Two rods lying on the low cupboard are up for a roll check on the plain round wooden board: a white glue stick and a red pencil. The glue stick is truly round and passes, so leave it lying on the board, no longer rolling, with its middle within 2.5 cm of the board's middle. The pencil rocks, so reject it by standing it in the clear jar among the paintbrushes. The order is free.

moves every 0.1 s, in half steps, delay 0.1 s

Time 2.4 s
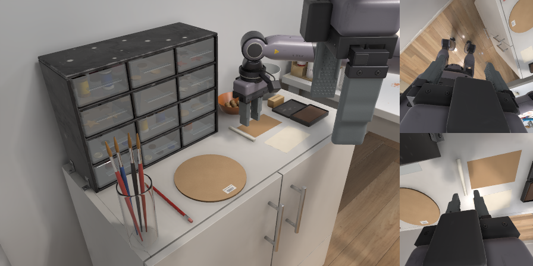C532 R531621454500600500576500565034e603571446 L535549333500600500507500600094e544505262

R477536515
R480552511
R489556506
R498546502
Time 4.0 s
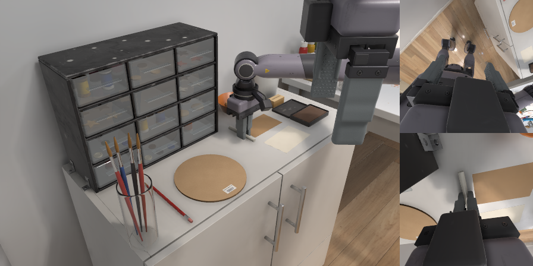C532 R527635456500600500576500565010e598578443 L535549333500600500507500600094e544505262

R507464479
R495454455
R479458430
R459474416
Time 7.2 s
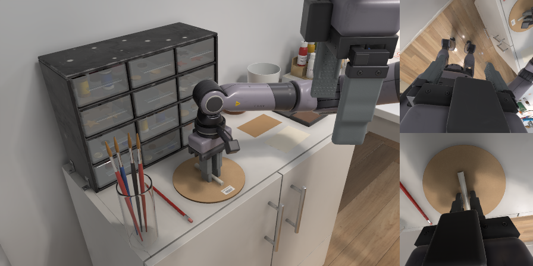C532 R502633409500600500576500565020e572588427 L535549333500600500507500600094e544505262

R491454480
R482454459
R472472437e459484475
R464494421e453492462
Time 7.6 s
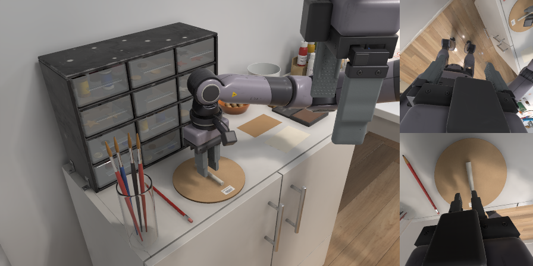C532 R499624401500600500576500565025e566585424 L535549333500600500507500600094e544505262

R461504415e452502448
R463504417
R467504428500500502500
R473504439
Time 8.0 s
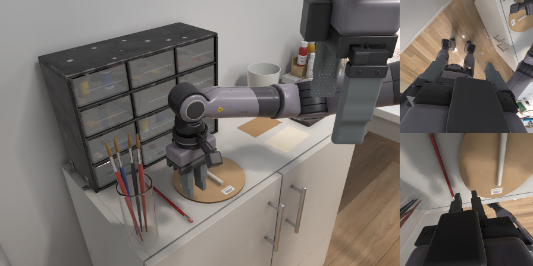C532 R492625385501600500576499565025e558585415 L535549333500600500507500600094e544505262

R481502456
R488502472
R494502487
hold
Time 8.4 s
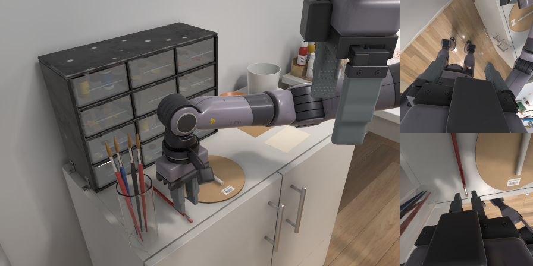C532 R488625376500600500576500565025e552585407 L535549333500600500507500600094e544505262

hold
hold
R500514500
R502530498
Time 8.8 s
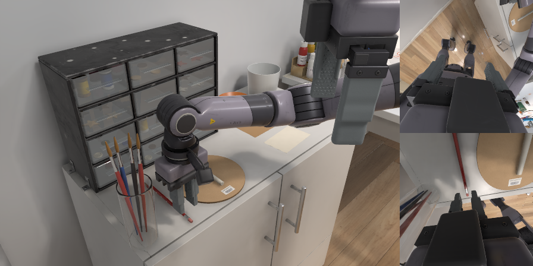C532 R488626376500600500576500565025e552585407 L535549333500600500507500600094e544505262

R502538498
R502536498502498500500
R500528500
R500518500500500500500
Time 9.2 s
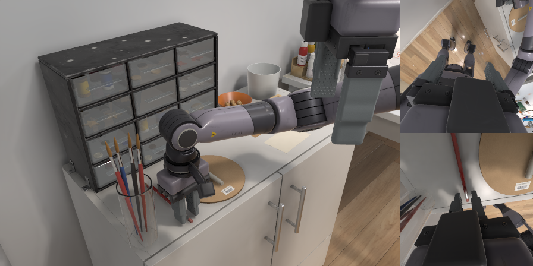C532 R488633376500600501575500566025e553587407 L535549333500600500507500600094e544505262

R500508500
hold
R500504500500500500476
hold
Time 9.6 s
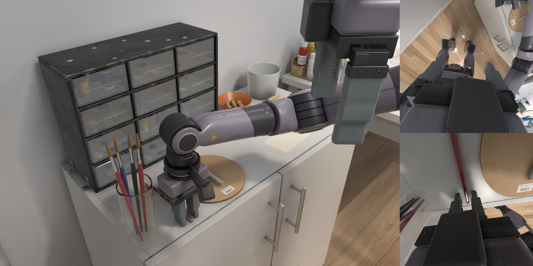C532 R488634376500600500576500565024e554588407 L535549333500600500507500600094e544505262

hold
hold
hold
hold
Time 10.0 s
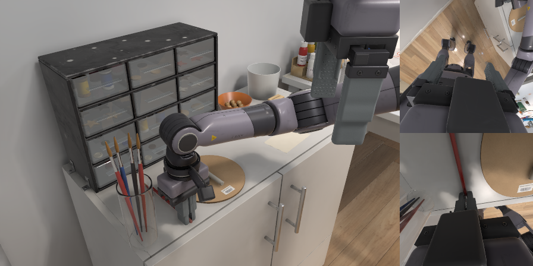C532 R488634376500600500576500565007e554588407 L535549333500600500507500600094e544505262

hold
hold
R509486491
R517466480498502500500e504504503
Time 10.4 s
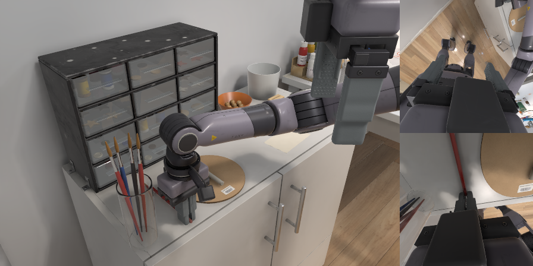C532 R488634376500600500576500565007e554588407 L535549333500600500507500600094e544505262

R516442474491508503500
R513428472483514503500e501486516
R508418475477518506500e501466533
R506414477473520506500e504464537
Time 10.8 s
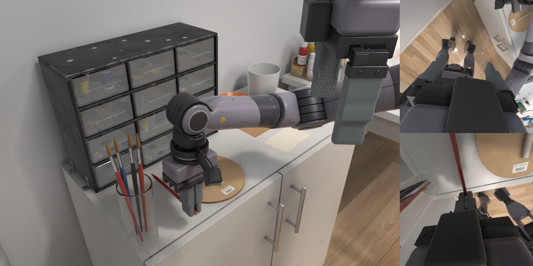C532 R492619370496599489581509558007e554585411 L535549333500600500507500600094e544505262

R503414478470522507500e503466533
R502414478470524507500e507472530
R501416480470522507500e506478523
R501420480470522507500e508492515
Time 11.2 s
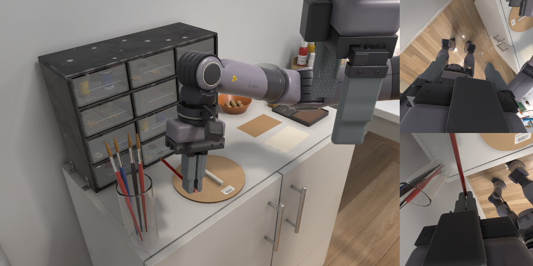C532 R493602366489595472588523542007e555579416 L535549333500600500507500600094e544505262

R499428484470522507500
R496432485470522507500
R496438487472522508500
R494442489472522508500
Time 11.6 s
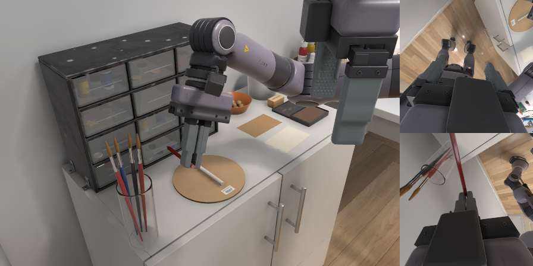C532 R493585362476585453592536518007e557578420 L535549333500600500507500600094e544505262

R493448493472522508500
R491450494470522507500
R491454494470522507500
R490458496472522508500
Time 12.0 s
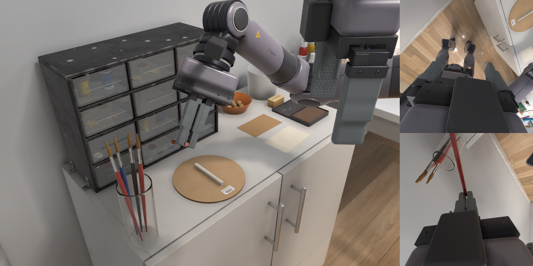C532 R491575361465574442591541497007e559579421 L535549333500600500507500600094e544505262

R488462498472522508500
R488462498472524508500
R488462498472522508500e512522498
R488460500470522507500e511524496
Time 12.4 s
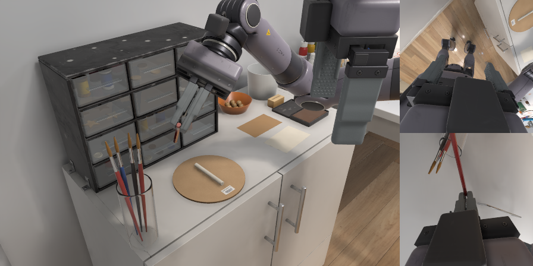C532 R489565361449556435585542470007e563583422 L535549333500600500507500600094e544505262

R488462500470522507500e511522496
R488462500472522508500e511520496
R488464500472522508500e509520491
R486466498472522508500
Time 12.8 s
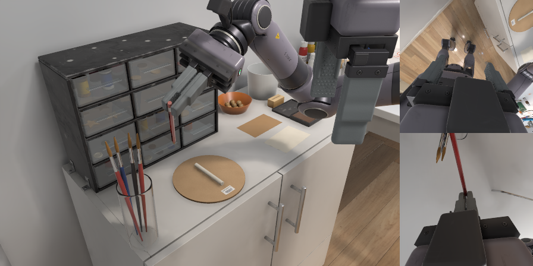C532 R487558361437541434578538450007e565587422 L535549333500600500507500600094e544505262

R482470497472522510500
R478476497472524510500
R475482494472524508500
R473486492472522508500
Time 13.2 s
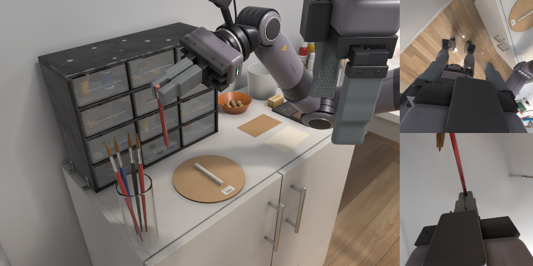C532 R482551360423521440563528428007e566594417 L535549333500600500507500600094e544505262

R469492489472522508500
R467498489472522508500
R465500488474520508500
R469502489479518507500
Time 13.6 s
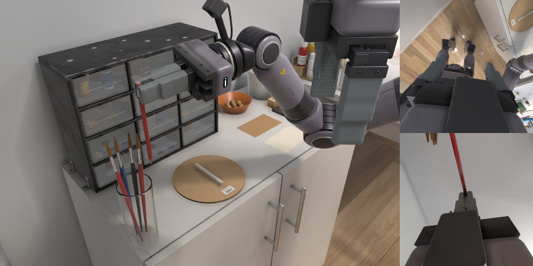C532 R475550358413505451550514414007e565601407 L535549333500600500507500600094e544505262

R477504490485514504500
R485504494489508502500
hold
hold
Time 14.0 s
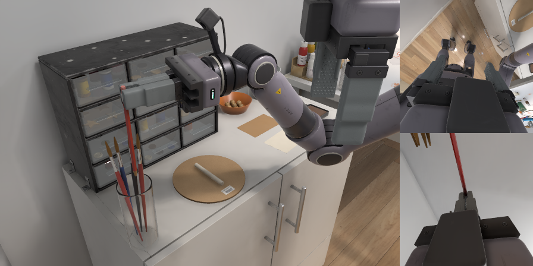C532 R471551357410499457543507410007e565604401 L535549333500600500507500600094e544505262

hold
R504520503
R507544507
R507568509
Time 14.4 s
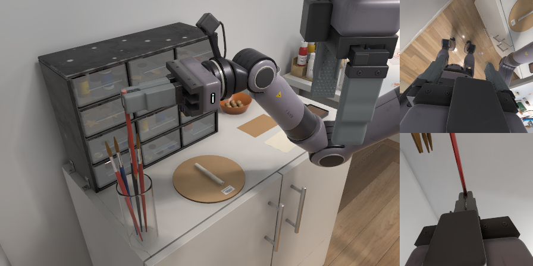C532 R472555358410500457543507410007e568607401 L535549333500600500507500600094e544505262

R503584509
R499592506
R497594506
R499590506
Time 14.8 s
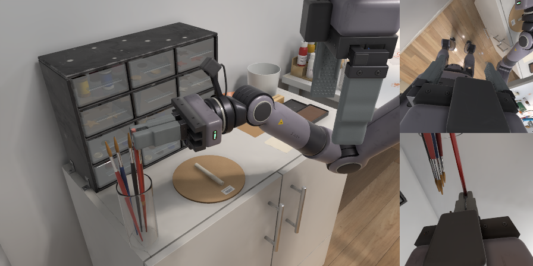C532 R472572359410499457543507410007e577612402 L535549333500600500507500600094e544505262

R499584508
R499566506
R499546504
R500532502
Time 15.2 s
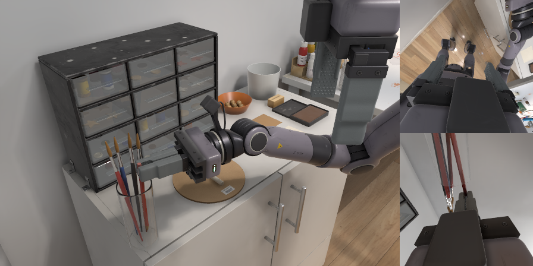C532 R471588360410499457543507410007e584614405 L535549333500600500507500600094e544505262

R500524502
R500512500
hold
hold
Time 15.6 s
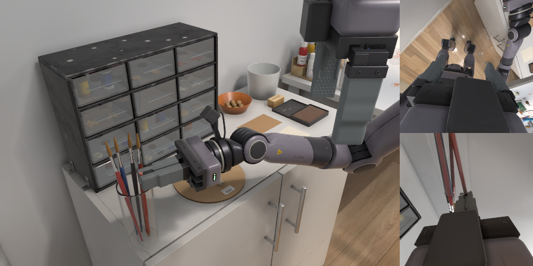C532 R471592360410499457543507410007e586614406 L535549333500600500507500600094e544505262

hold
R498500500500500500511
hold
R500500500
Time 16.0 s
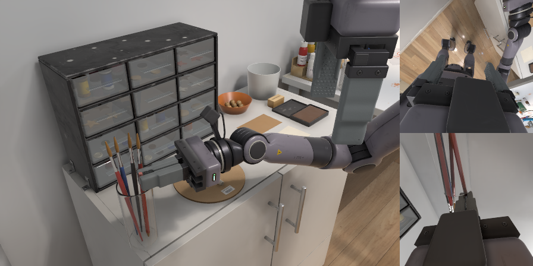C532 R471592360410499457543507410007e586614406 L535549333500600500507500600094e544505262

hold
hold
hold
R508498503
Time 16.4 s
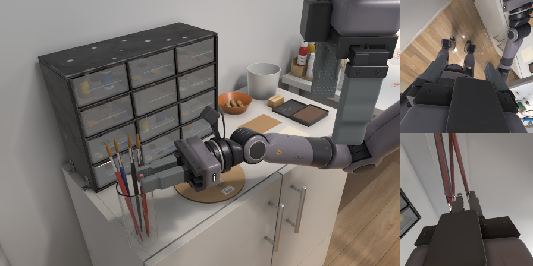C532 R471592360410499457543507410018e586614406 L535549333500600500507500600094e544505262

R521494509
R536490518
R553486525
R559484526
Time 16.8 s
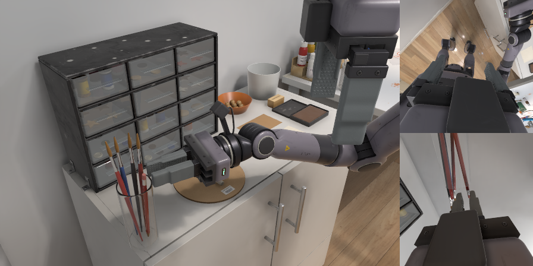C532 R477590363410499457543507410018e590615408 L535549333500600500507500600094e544505262

R555484525
R541486521
R528490513
R515494506
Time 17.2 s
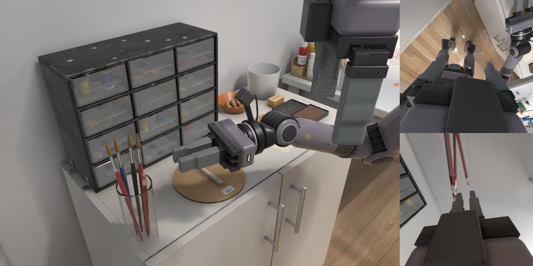C532 R487587369410500457543508410018e600614413 L535549333500600500507500600094e544505262

hold
R502500500
hold
R500500500
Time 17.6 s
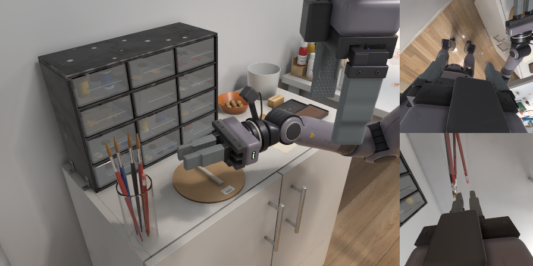C532 R489587369410500457543507410018e602614414 L535549333500600500507500600094e544505262

hold
hold
hold
hold
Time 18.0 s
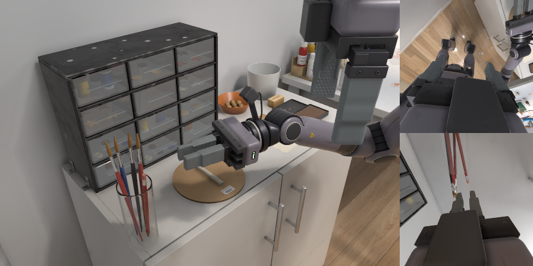C532 R489587369410499457543507410018e602614414 L535549333500600500507500600094e544505262

hold
hold
hold
hold
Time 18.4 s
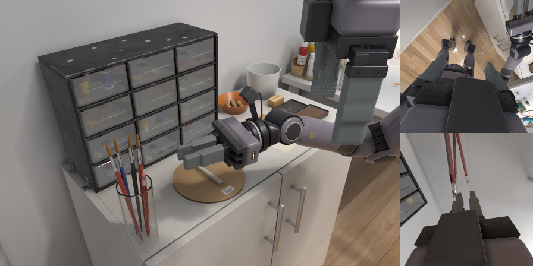C532 R489587369410499457543508410018e602614414 L535549333500600500507500600094e544505262

hold
hold
hold
hold
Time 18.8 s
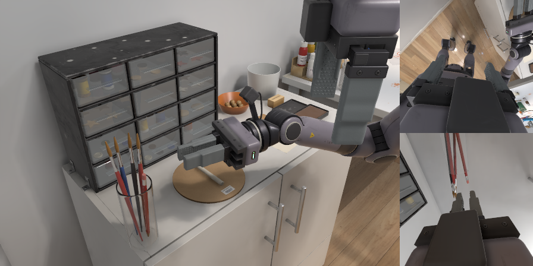C532 R489587369410499457543508410018e602614414 L535549333500600500507500600094e544505262

done
